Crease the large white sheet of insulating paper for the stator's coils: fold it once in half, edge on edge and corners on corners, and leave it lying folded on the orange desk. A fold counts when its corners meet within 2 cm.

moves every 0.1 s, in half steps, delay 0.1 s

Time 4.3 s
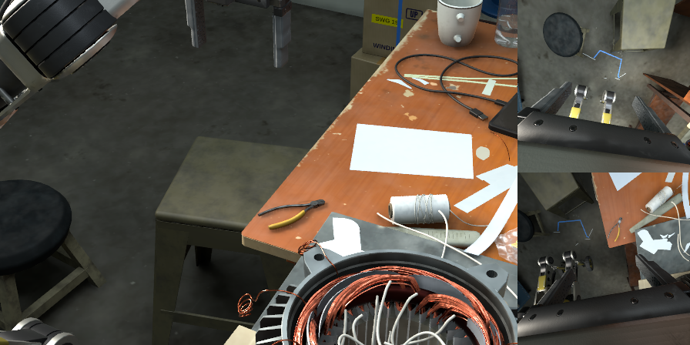C537 R487636491500600500586500450110e447593432 L403658581500600500587500450110e332615586

hold
R500504500 L500504500
R500518500e500518500 L500518500e500518500
R500534500e500536500 L500534500e500536500
R500546500e500544500 L500546500e500546500
R500552500e502546498 L500552500e500546502
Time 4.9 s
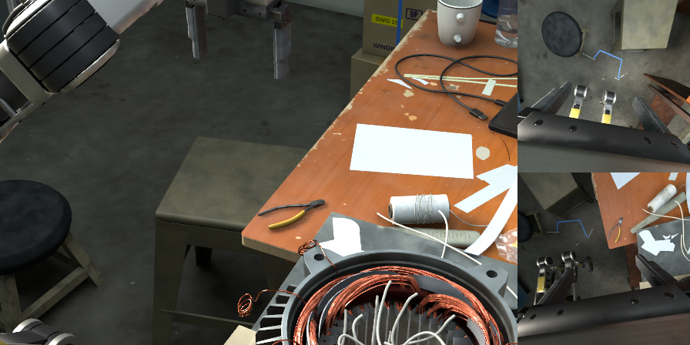C537 R487643491500600500586500450110e447599432 L403665581500600500587500450110e332622587

R500550500e502544498 L500550500e500544502
R500542500e500540500 L500540500e500540500
R500538500e500540500 L500538500e500540500
R500534500e500538502 L500534500e500538498
R500524500e497532504 L500524500e501532496
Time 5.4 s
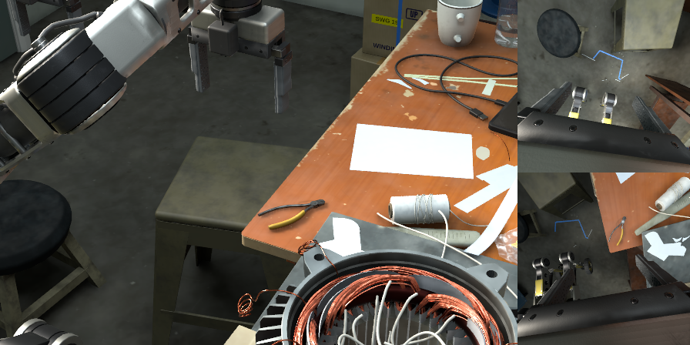C537 R487654492500600500586500450110e447608432 L403676581500600500587500450110e332631587

hold
hold
L500500500
hold
hold
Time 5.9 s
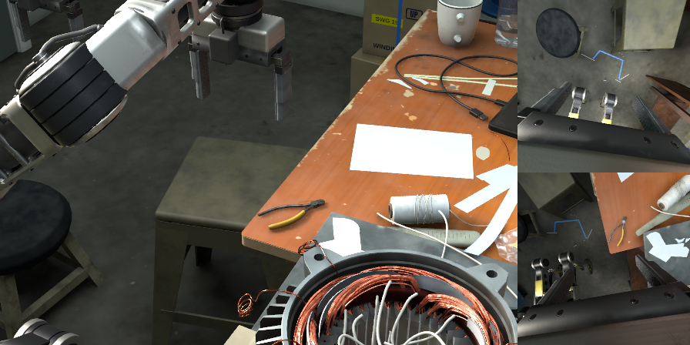C537 R487656491500600500586500450110e447613432 L403678581500600500587500450110e332635586

R524508511502496498494
R552516525504492499484
R574524537506490499500
R587528544509488496490
R592534547509486496500
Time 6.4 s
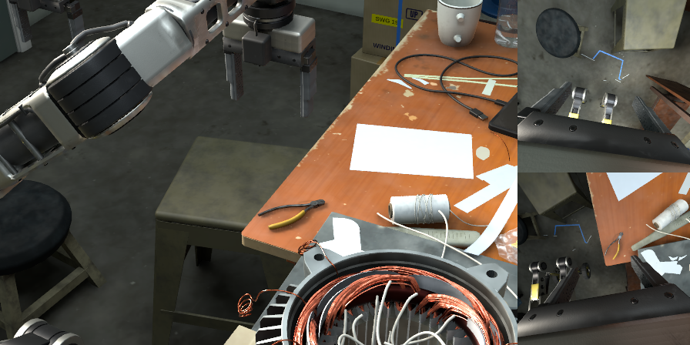C537 R501660499501600505590501456084e455615441 L403678581500600500587500450110e332635586

R592536547509486496489
R590540547509486496500
R589546545509484494490
R587554544511484494500
R579558543511486496492
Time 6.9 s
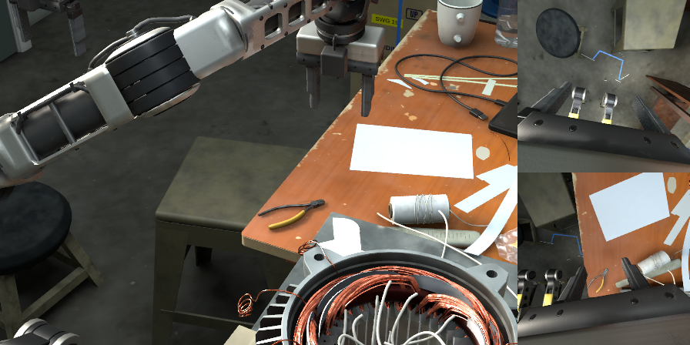C537 R523670510503599512595501468063e464622458 L403678581500600500587500450110e332635586

R566566536509488496500
R553570529507488495495
R533562517507490495500
R516550509507492495500
R505534503
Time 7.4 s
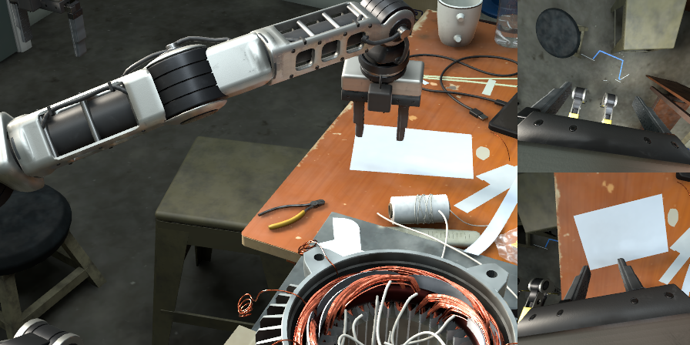C537 R537688517504598519598501478050e470636474 L403678581500600500587500450110e332635586

R502524502
hold
R500502500
hold
hold
R500526502
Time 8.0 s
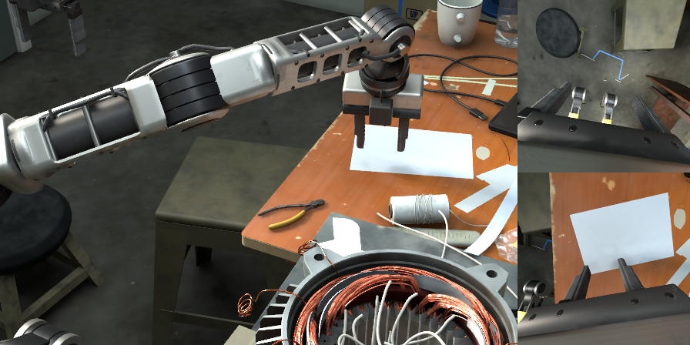C537 R538692517504598521598500480050e471638473 L403678581500600500587500450110e332635586

R499548506
R499544504
R500528500
R500518500
R500516500
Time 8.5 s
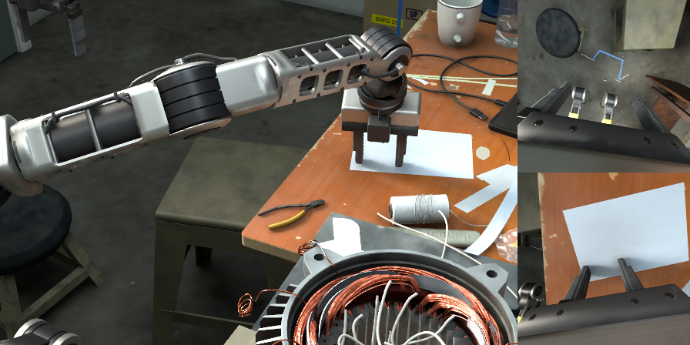C537 R537700518504598521598500480050e472640472 L403678581500600500587500450110e332635586

hold
hold
hold
R498516498e498496500
R495518495
R488516489498500502500
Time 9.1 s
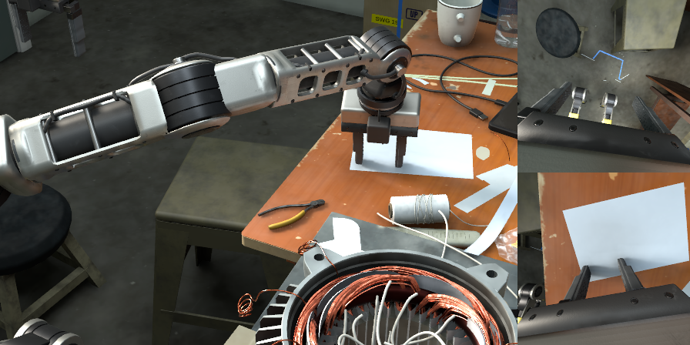C537 R537700518505598522598500480050e472639472 L403678581500600500587500450110e332635586

R483516482
R477516475
R470516467
R465516462
R463516460
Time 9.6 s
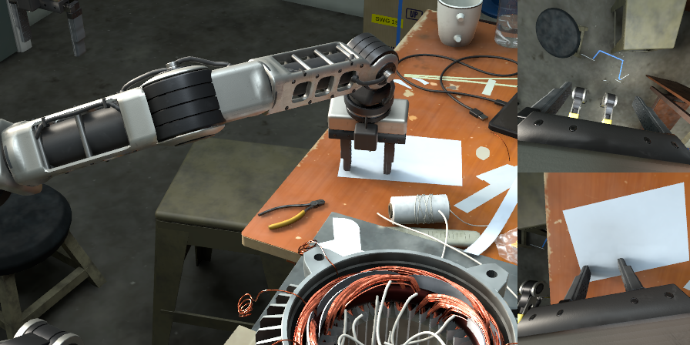C537 R532700513505598521598500479050e471636462 L403678581500600500587500450110e332635586

R461516460
R463516462
R466516467
R471516472
R478516479
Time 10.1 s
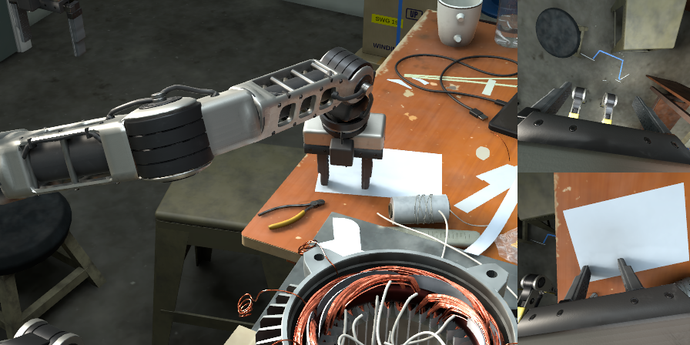C537 R522700505505597522598500479050e468636445 L403678581500600500587500450110e332635586

R485518485e495502485
hold
hold
hold
R499502496
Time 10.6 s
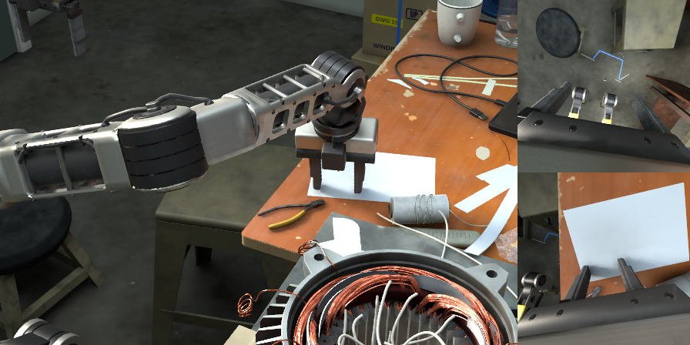C537 R520700503505598522598500479050e467636441 L403678581500600500587500450110e332635586

R501488496496500501515
R508474502494500501500
R517466507489500502526
R534474515483500503500
R549484522481500504520
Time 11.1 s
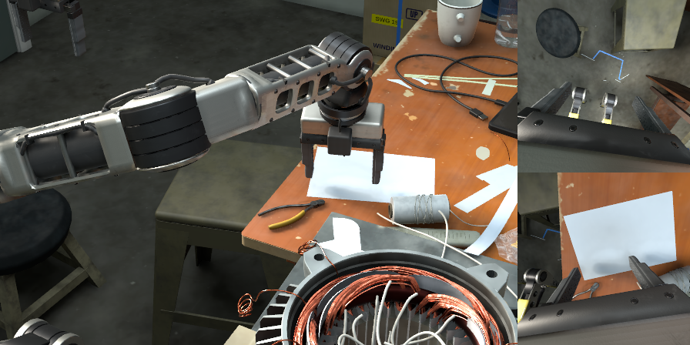C537 R524694504503599513598500479088e468631451 L403678581500600500587500450110e332635586

R552500527481500504500
R550514524485500503500
R535524517489500502500
R519530508494500501500
R510528502
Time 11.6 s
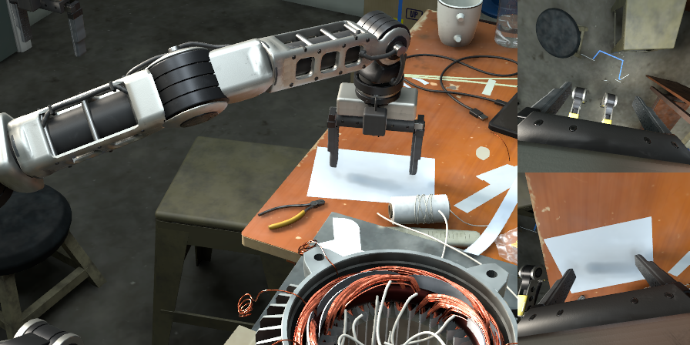C537 R535698510499600500598501480108e471639476 L403678581500600500587500450110e332635586

R504524499
R502518498
R500514498
hold
R500514498
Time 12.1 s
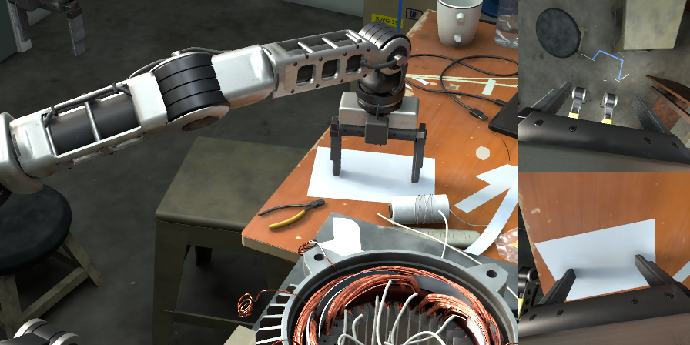C537 R535700510500600501598500479108e471640476 L403678581500600500587500450110e332635586

hold
hold
R500514498498500500496
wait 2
R502516498
R502516498500502500496
